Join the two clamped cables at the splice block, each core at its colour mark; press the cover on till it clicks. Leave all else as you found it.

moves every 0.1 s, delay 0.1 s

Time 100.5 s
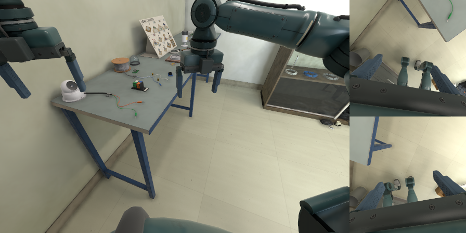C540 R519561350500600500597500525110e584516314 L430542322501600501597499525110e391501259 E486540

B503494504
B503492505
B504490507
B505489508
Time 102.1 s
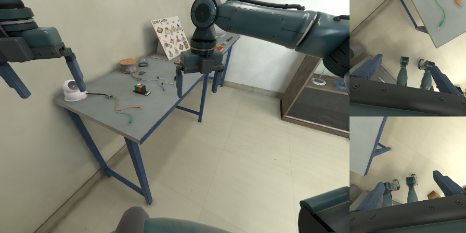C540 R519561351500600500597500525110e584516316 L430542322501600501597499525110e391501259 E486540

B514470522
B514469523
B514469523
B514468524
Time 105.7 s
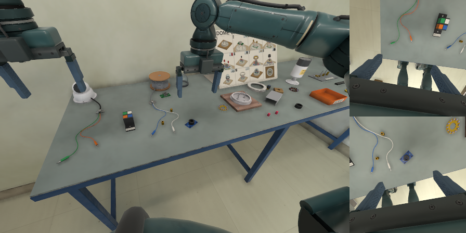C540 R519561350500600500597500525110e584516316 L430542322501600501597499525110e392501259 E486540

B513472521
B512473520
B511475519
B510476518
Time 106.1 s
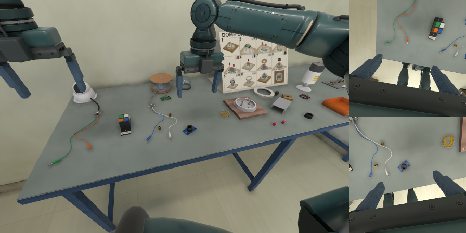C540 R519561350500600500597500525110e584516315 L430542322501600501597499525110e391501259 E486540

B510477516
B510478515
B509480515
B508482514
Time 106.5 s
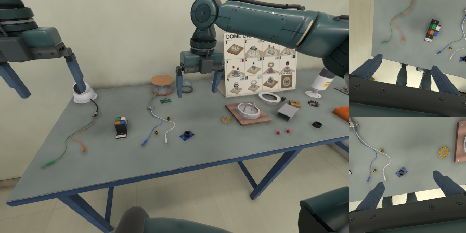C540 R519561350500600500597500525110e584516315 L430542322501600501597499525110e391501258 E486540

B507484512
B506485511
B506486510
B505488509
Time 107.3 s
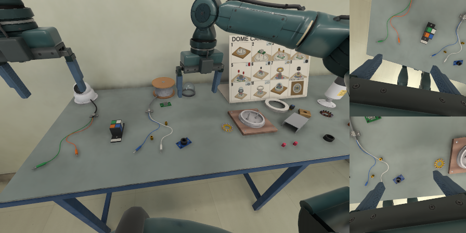C540 R519561350500600500597500525110e584516314 L430542322501600501597499525110e391501259 E486540

B502496503
hold
hold
hold
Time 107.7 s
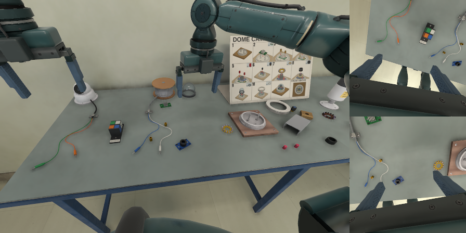C540 R519561350500600500597500525110e584516314 L430542322501600501597499525110e390501258 E486540

hold
hold
L498508499500498500460
L496517498499496501460
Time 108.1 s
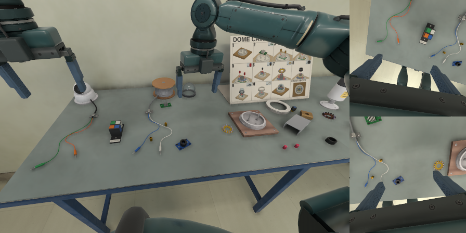C540 R519561350500600500597500525110e584516314 L430543322501600501597499525110e390501258 E486540

L493527498499494501460
L491536498500492500460
L488545497500490499460e487516495
L487549496500490500460e487516494
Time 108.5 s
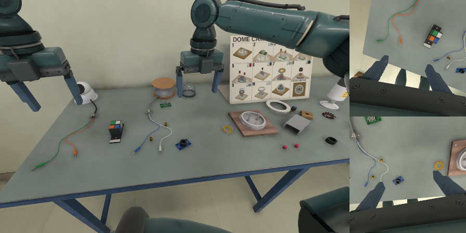C540 R519561350500600500597500525110e584516314 L426556321500600500594500535075e386507257 E486540

L488549496500490500460e488518496
L489548496500490500461e490518497
L491542497500491500500
L493534498500494500500
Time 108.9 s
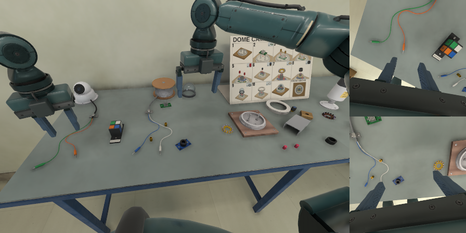C540 R520561350500600500597500525110e584516314 L421578320500600499587500549039e381515256 E486540

L496529498501497500500
L498525499501498500500
L499521500500499500500
L500516500
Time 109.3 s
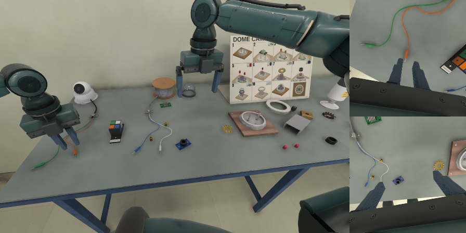C540 R519561350500600500597500525110e584516314 L419590319500600500584500554023e380520257 E486540

L500509500
hold
hold
hold
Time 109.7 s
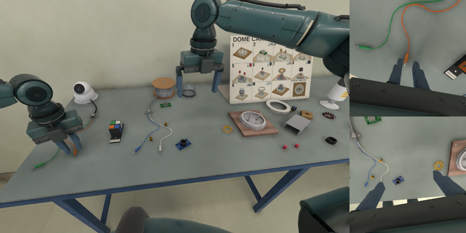C540 R519561350500600500597500525110e584516314 L419593319500600500584500554023e380521257 E486540

L499500500
L498502500
L497504501500499500500
L498505501
L498505501e501498501
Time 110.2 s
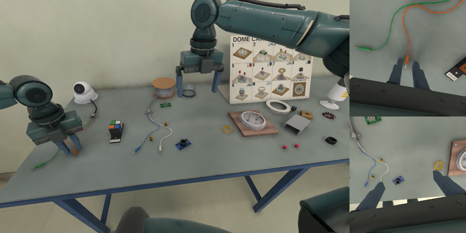C540 R519561350500600500597500525110e584516314 L419595319500600500584500554023e380522257 E486540

L498505502
L498505502
L499506501
L498505501
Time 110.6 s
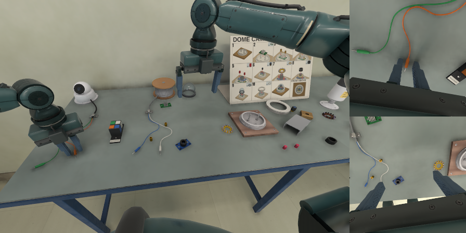C540 R519561350500600500597500525110e584516314 L418597320500600500584500554023e380522258 E486540

L498505502
L498505502
L499505501
L500500500
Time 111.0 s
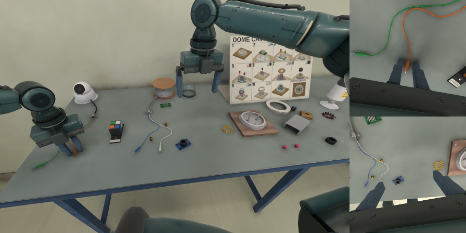C540 R519561351500600500597500525110e584516314 L417598321501600500584499554022e380523258 E486540

hold
hold
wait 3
L500500500500500500477
hold
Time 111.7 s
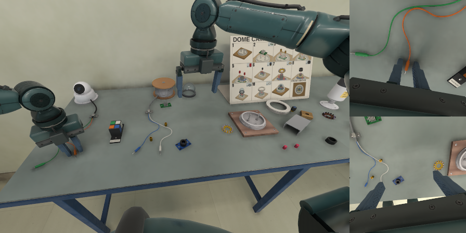C540 R519561350500600500597500525110e584516314 L417598320500600500584500554023e380522258 E486540

hold
hold
hold
hold
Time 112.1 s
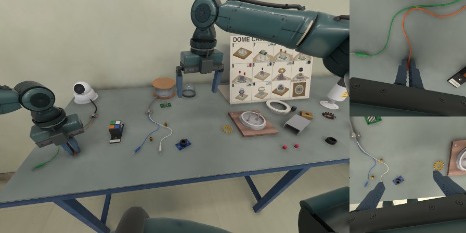C540 R519561350500600500597500525110e584516314 L417598320500600500584500554006e380522258 E486540

hold
hold
L500492500
L501484501500499500500
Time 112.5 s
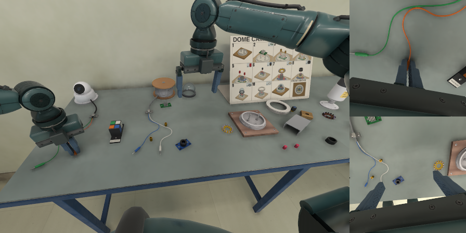C540 R519561350500600500597500525110e584516314 L417598320500600500584500554006e380522258 E486540

L503483505500492500500
L506487509500483500500
L509493514500476500500
L510498516500471501500e513495516
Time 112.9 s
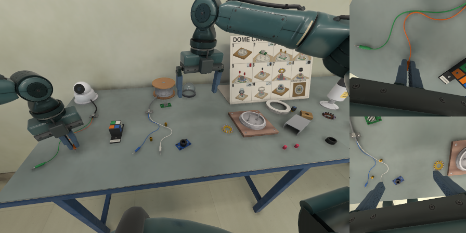C540 R519561350500600500597500525110e584516314 L419591323500600500573500568006e382520261 E486540

L510500517500469501500e515494517
L510500518501470500500e514496515
L511500517501470500500e514498515
L511500516500470500500e515497515
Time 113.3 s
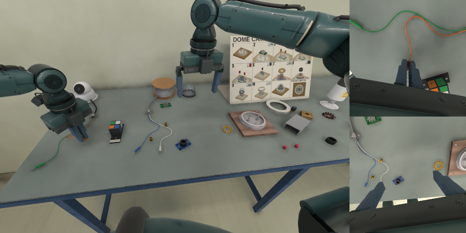C540 R519561350500600500597500525110e584516314 L424591331500600500535500594006e389518268 E486540

L510500516500471500500
L509501515501474500500
L510503511501481500500
L511504508500488500500
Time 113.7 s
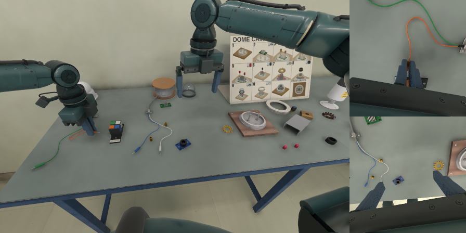C540 R519561350500600500597500525110e584516314 L428592337500600500495500600006e395518273 E486540

L510504504500494500500
L509503502
L506502501
hold
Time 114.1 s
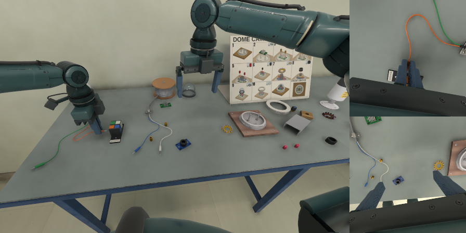C540 R519561350500600500597500525110e584516314 L433593339500600500487500599006e397518276 E486540

L500500500500500500500
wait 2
L502499500
L505499501
L506500501
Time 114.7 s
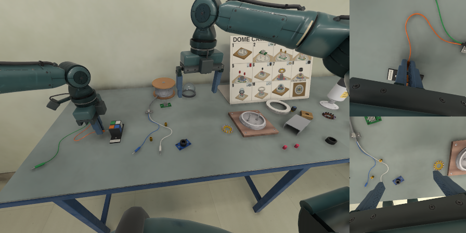C540 R519561350500600500597500525110e584516314 L433593339500600500487500599006e398518276 E486540

L505500501500500499500
L505500501
L506500500
L507500500
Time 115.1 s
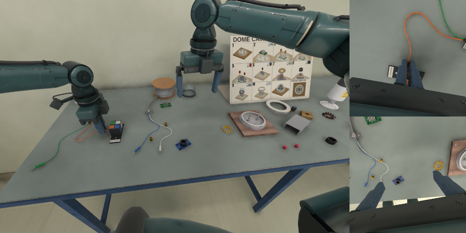C540 R519561350500600500597500525110e584516314 L436593340501600500486500599006e399519277 E486540

L508500501500500499500
L509500501
L510500501
L511500501
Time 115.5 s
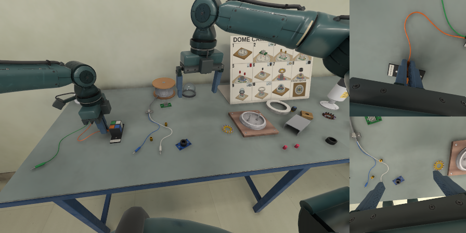C540 R520561351500600500597500525110e584516314 L437593340500600500486500599006e400518278 E486540

L500500500500500500500
L500500500500500499500
hold
hold
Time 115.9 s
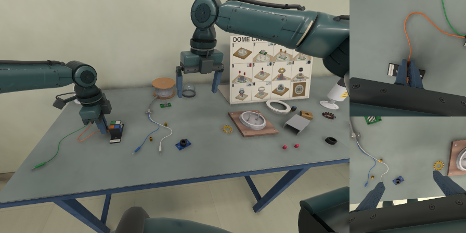C540 R519561350500600500597500525110e584516314 L437593340500600499486501599006e399519277 E486540

hold
hold
L501500500501500499500
L501500500501501498500
hold
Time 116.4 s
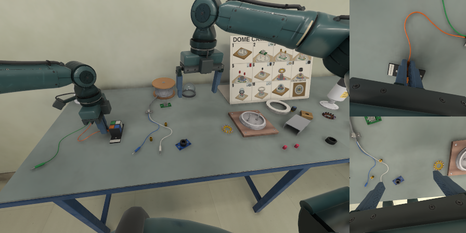C540 R519561350500600500597500525110e584516314 L437593340501600500486500599006e399519277 E486540

L503500500
L505500500
L507500501
L509500501
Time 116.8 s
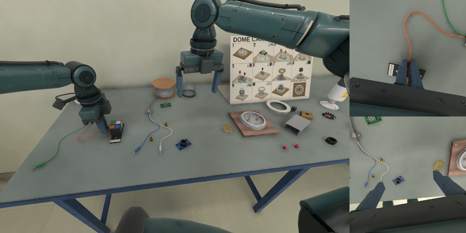C540 R520561351500600500597500525110e584516314 L437593340501600500486500599006e399519277 E486540

L510500501500500499500
L501500500500500500500
hold
L501500500500500498500
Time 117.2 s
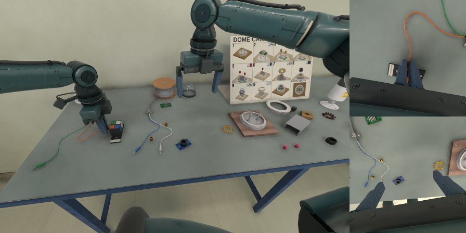C540 R519561350500600500597500525110e584516314 L437593340500600500486500599006e399519277 E486540

hold
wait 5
L503500500
L505500501
L507500501
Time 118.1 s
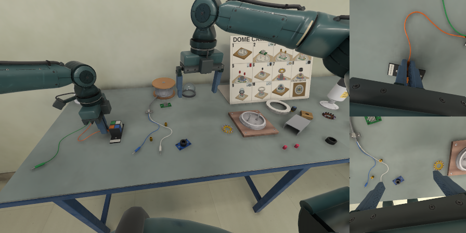C540 R519561350500600500597500525110e584516314 L437593340501600500486500599006e399519278 E486540

L509500501
L511500501
L501500500500500500500
L501500500500501498500
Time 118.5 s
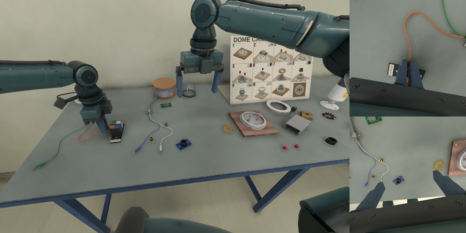C540 R520561351500600500597500525110e584516314 L437593340499600499486500599006e400519278 E486540

hold
hold
hold
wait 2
L502500500501500499500
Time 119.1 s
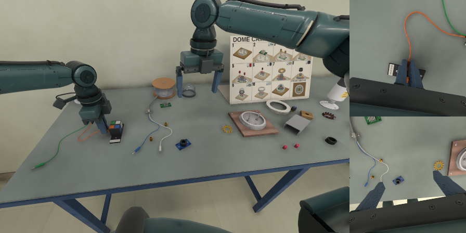C540 R519561350500600500597500525110e584516314 L437593340500600499486501599006e399519278 E486540

hold
L503500500
L505500501500500499500
L507500501
L509500501
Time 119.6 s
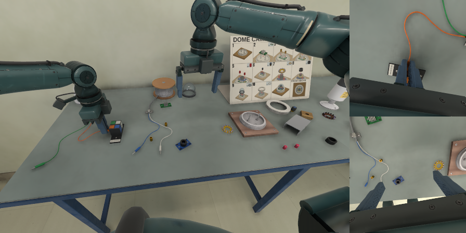C540 R520561351500600500597500525110e584516314 L437593340500600500486500599006e399519278 E486540

L511500501
L513500502
L515500502
L517500502
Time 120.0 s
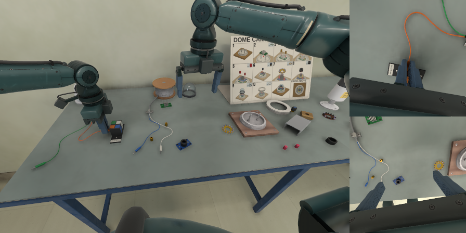C540 R520561351500600500597500525110e584516314 L438593340499600500486500599006e401519278 E486540

L515500502
hold
hold
L512499502
L509500501
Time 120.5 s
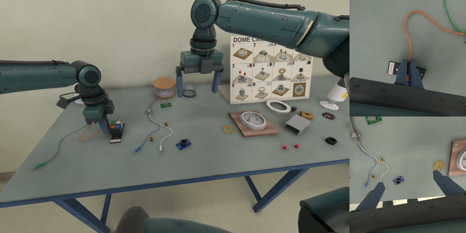C540 R520561351500600500597500525110e584516314 L439593340499600499486500599006e401519279 E486540

L505500500
L502499500
L500499500
L500499500
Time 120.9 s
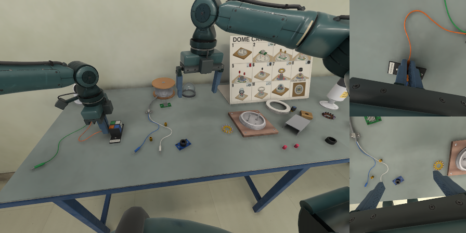C540 R519561350500600500597500525110e584516314 L438593340501600500486500599006e399520278 E486540

hold
L500499500
hold
L500499500500500500510
L501499500
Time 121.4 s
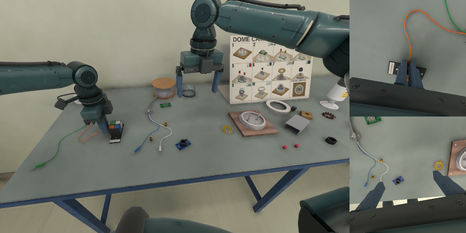C540 R519561350500600500597500525110e584516314 L438593340501600500486500599007e399520278 E486540

hold
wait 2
L499499500
L498497500
L495491499
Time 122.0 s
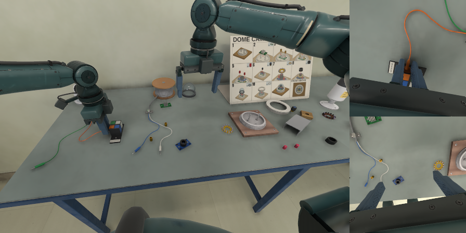C540 R519561350500600500597500525110e584516314 L438593340501600500486500599016e399519277 E486540

L492486498500502501500
L489486495500510501500
L487490492500518501507e491493490
L486495490499525500500
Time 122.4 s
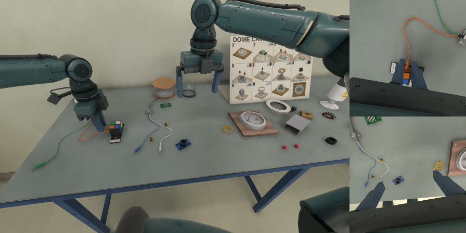C540 R519561350500600500597500525110e584516314 L434587338500600500497500600017e396517274 E486540

L486499488499529500500
L485501487500531500500
L485501487500531500500
L485501487499531500500
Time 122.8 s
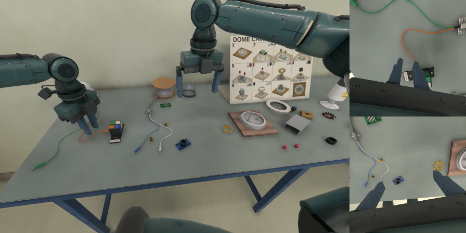C540 R519561350500600500597500525110e584516314 L428587333500600501540500592023e389518268 E486540

L485501488499531500500e488502487
L485500488500531499500e488501486
L486500487500531499500e488503486
L485500487500532500500e488504486
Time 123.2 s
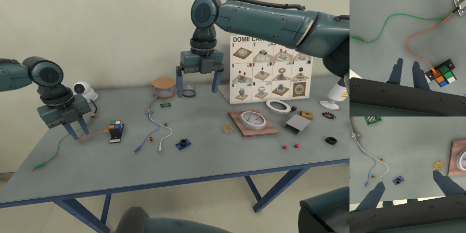C540 R519561350500600500597500525110e584516314 L421587328501600500577499564023e383520262 E486540

L485500488500532500500e489504486
L486501488499531500500e489504485
L485501487499531500500e490504486
L485501487500531500500
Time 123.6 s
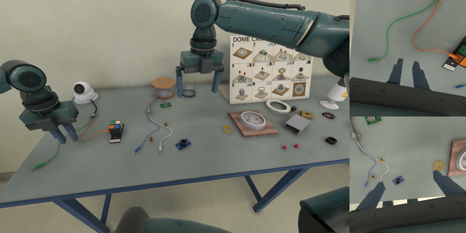C540 R519561350500600500597500525110e584516314 L415587322500600500598500520023e379522255 E486540

L485501488500531500500
L485501488499531500500
L485500487499531500500
L486500487500531500500
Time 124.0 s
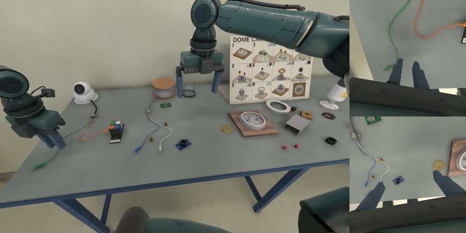C540 R519562350500600500597500525110e584516314 L408588316500600500596500474023e374524248 E486540

L486501488500531500500e493502484
L485501488500531500500e494502485
L486501488500530500500e494504485
L489505490500525500500e495505488
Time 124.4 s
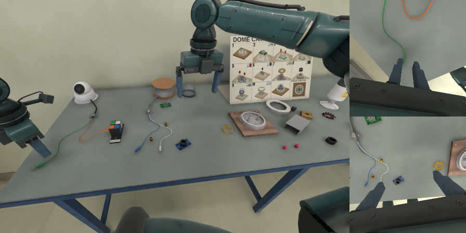C540 R519562350500600500597500525110e584516314 L401588311500600500574500433023e371526241 E486540

L492511493499518500500
L495515496499510500500
L498515499500503500500
L500509500
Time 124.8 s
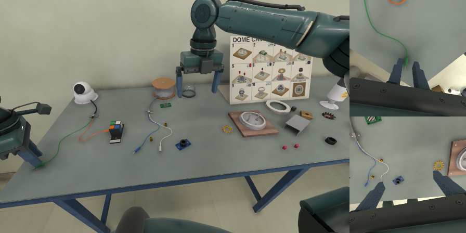C540 R519562350500600500597500525110e584516314 L398593308500600500556500417023e370529239 E486540

hold
hold
hold
L498503500500496500500
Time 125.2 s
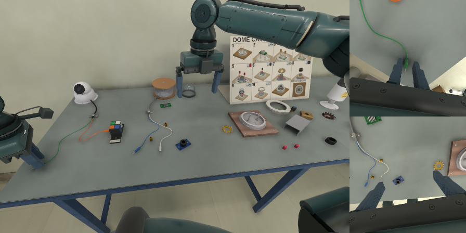C540 R519562350500600500597500525110e584516314 L398595308500600500557500418023e370529239 E486540

L497507500500492500500
L497509500500494500500
L499507500
L500505500
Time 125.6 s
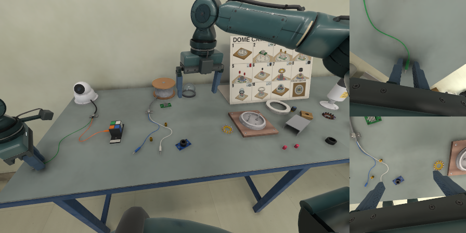C540 R519562350500600500597500525110e584516314 L397598308500600500563500422023e370530239 E486540

L500504500
L500502500
hold
L500500500500500500477
hold
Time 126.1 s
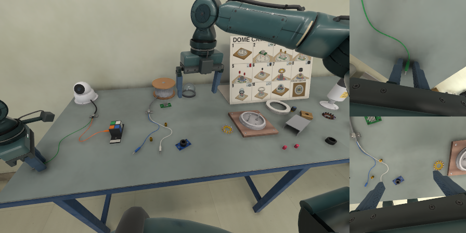C540 R519562350500600500597500525110e584516314 L397599308500600500563500422023e370530239 E486540

hold
hold
hold
hold
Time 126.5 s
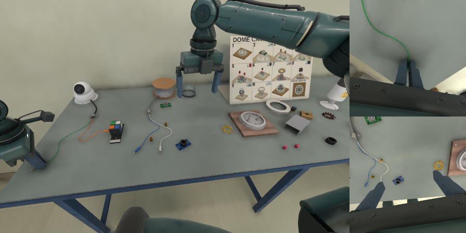C540 R519562350500600500597500525110e584516314 L397599308500600500563500422006e370530239 E486540

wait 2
L500492500
L501484501500498500500
L504483504500491500500
L507487509500483500500
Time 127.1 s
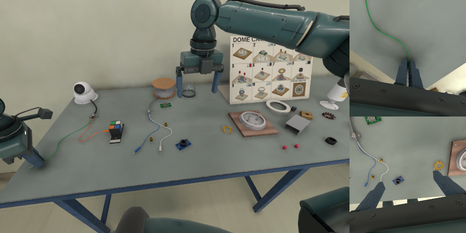C540 R519562350500600500597500525110e584516314 L398594309500600500565500424006e370529240 E486540

L510493512500476500500e506490513
L512498514500471500500
L512500515500469500500
L513500515500469500500
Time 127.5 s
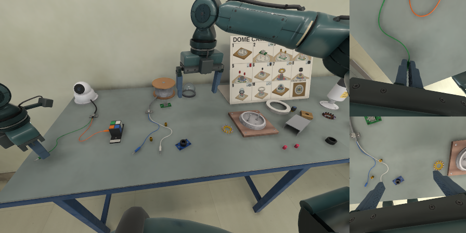C540 R519561350500600500597500525110e584516314 L402591314500600500589500454006e373526247 E486540

L513500515501469501500
L513500515501468501500
L512500515500469500500e509495515
L512500515500469500500e511494517
